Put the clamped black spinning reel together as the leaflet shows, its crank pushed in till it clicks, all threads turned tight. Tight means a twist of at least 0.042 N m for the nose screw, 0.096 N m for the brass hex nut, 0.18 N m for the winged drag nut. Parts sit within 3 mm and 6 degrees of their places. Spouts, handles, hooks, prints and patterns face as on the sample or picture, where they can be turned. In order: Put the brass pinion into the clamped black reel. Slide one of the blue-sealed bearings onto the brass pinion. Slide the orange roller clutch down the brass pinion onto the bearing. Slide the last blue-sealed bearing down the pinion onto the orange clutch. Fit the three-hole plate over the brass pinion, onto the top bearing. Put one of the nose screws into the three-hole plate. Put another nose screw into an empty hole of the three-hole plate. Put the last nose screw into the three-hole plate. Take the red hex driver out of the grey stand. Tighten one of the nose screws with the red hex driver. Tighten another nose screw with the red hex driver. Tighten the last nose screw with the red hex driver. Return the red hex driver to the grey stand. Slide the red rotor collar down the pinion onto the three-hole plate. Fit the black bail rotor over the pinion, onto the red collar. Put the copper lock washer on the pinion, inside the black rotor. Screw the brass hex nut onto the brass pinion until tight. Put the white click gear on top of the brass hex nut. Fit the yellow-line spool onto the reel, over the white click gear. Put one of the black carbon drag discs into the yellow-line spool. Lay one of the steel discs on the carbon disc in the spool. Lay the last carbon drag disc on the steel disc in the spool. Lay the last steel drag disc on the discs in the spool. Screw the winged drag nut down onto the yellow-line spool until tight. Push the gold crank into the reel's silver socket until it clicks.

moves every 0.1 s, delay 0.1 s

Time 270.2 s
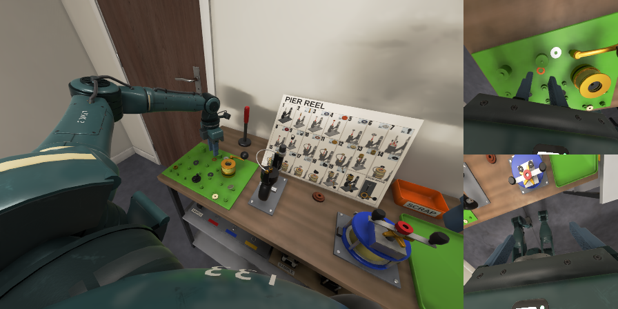C540 R576546263500600500579500439110e617504202 L483612385500600499552499415031e427536339 E537540

hold
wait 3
L500509500
L501518500500501500500
L501521500e508503504
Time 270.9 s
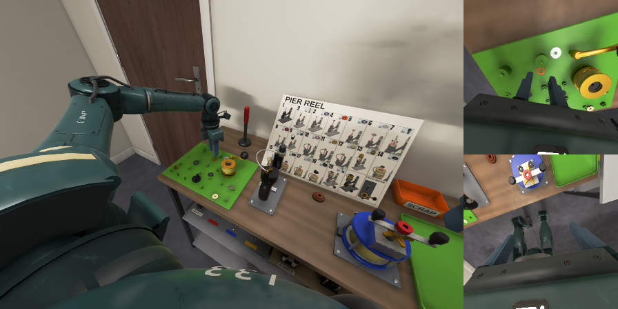C540 R576546263500600500579500439110e617504202 L483613385500600500552500414031e427536339 E537540

L500519500
L500513500500500500500
L500509500
L500505500
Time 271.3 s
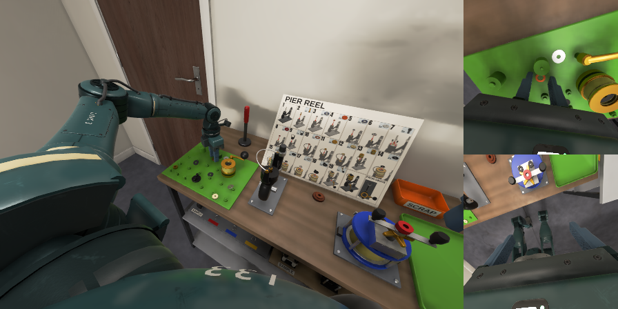C540 R576545263500600500579500439110e617504202 L483621385500600500551500414031e430538340 E537540

hold
hold
L500502500500500500484
hold
hold
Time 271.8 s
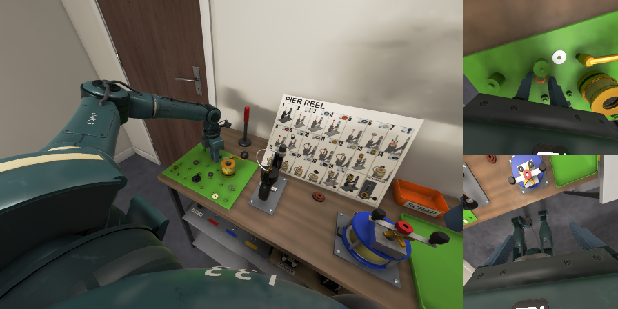C540 R576545263500600500579500439110e617504203 L483622385500600500551500414031e430538341 E537540

hold
hold
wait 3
L499488501
L497473502
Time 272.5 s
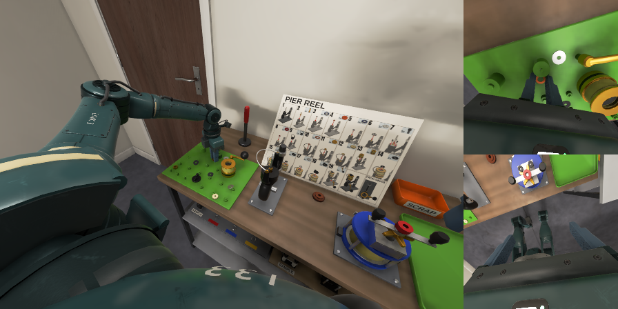C540 R576545263500600500579500439110e617504202 L483622385500600500551500414019e430538341 E537540

L495460505
L493454507
L501454499e495485496
L512458487
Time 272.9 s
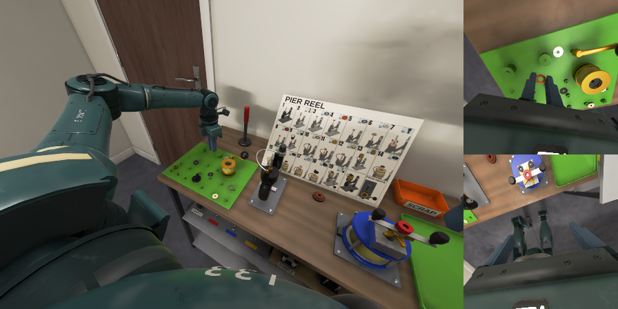C540 R576545263500600500579500439110e617504202 L481606387500600500551500414019e426534339 E537540

L521466475
L527473468
L530477465
L530477465e510487502
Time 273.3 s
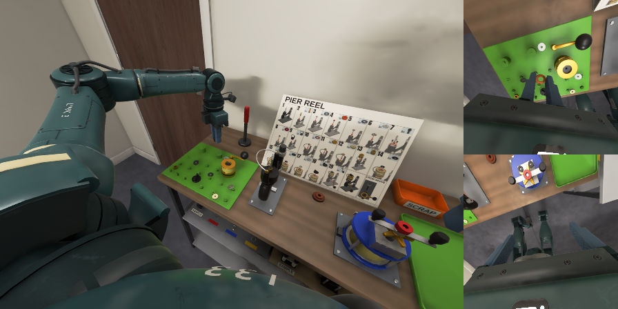C540 R576546263500600500579500439110e617504202 L489591378500600500551500414019e426529338 E537540

L530477465e512485502
L530477465e515486503
L530477465e517485503
L530477464e520485503
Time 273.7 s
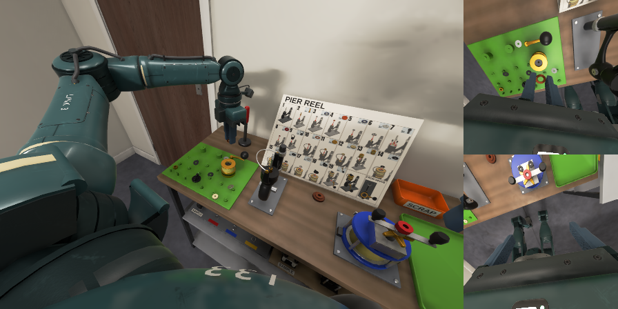C540 R576546263500600500579500439110e617504202 L502580362499600500551500414019e431523339 E537540

L530477465e522484502
L530476465e524482501
L530476465e526481500
L530478465e528481498
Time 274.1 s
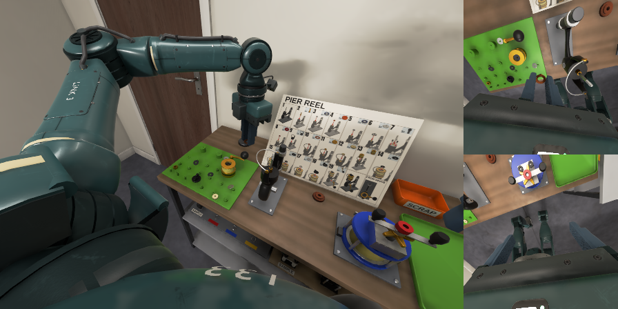C540 R576546263500600500579500439110e617504202 L515570346499600500551500414019e441516339 E537540

L529481466e529482497
L526486470e526486497
L516501482499501499500e516496500
L505515494e505504502
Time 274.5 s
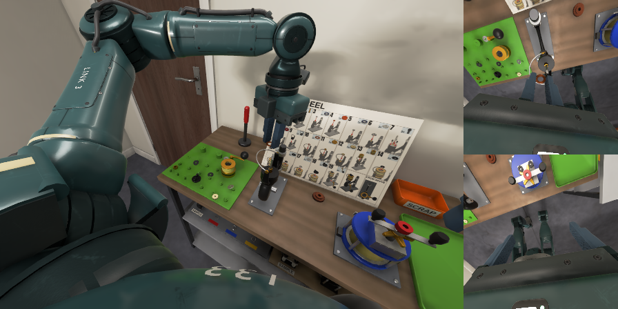C540 R576546263500600500579500439110e617504202 L528562331499600500551501414019e453508338 E537540

L500514500e500505502
L499505501500500500500
hold
L500500500
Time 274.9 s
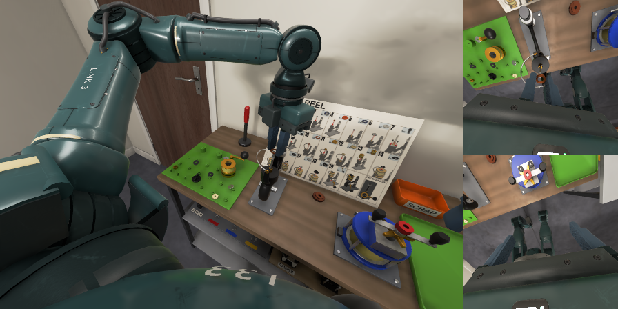C540 R576546263500600500579500439110e617504202 L529566330500600499550499414019e454509339 E537540

hold
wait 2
L500507501
L500515501
L500522501
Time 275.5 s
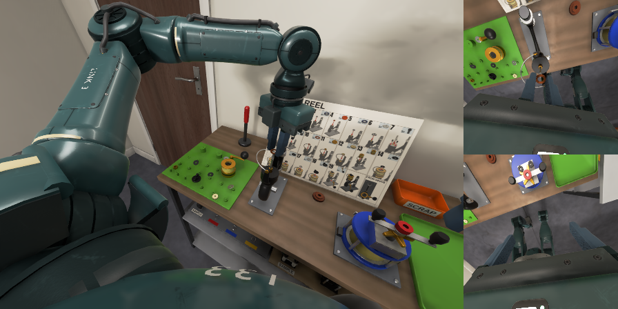C540 R576545263500600500579500439110e617504202 L529567330500600500550500414019e454510339 E537540

L500525500
L500524500
L500519500
L500511500
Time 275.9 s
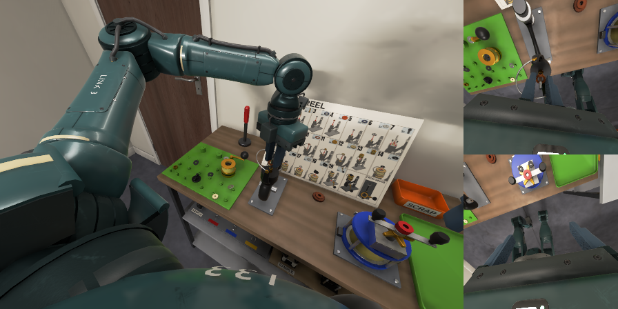C540 R576545263500600500579500439110e617504202 L529577330500600499550500414019e455514341 E537540

hold
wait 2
L500500500
L500501500501500501500
L500502500
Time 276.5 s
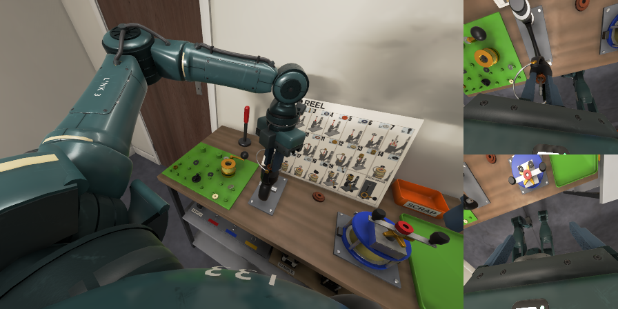C540 R576546263500600500579500439110e617504202 L529580330500600499550500414019e455515341 E537540

L500504500
L500505500
L500504500
L500504500
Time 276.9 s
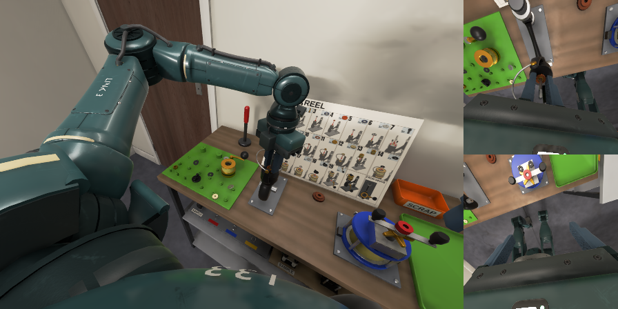C540 R576546263500600500579500439110e617504202 L529581330499600500550501414019e456516341 E537540

L500505500
L500505500
L500504500e500499500
L500503500e500499500
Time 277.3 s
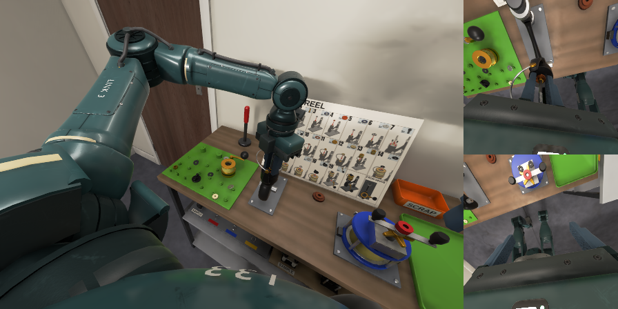C540 R576546263500600500579500439110e617504202 L529583330499600500550501414019e456516342 E537540

Le500499500
hold
hold
L500501500500500500510
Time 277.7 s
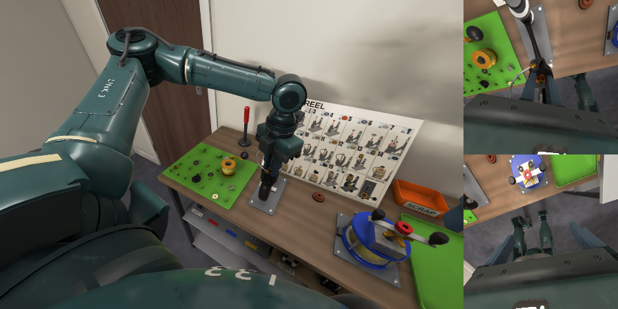C540 R576546263500600500579500439110e617504202 L529584330499600500550501414019e456516342 E537540

L500501500500500500509
hold
hold
L500499500
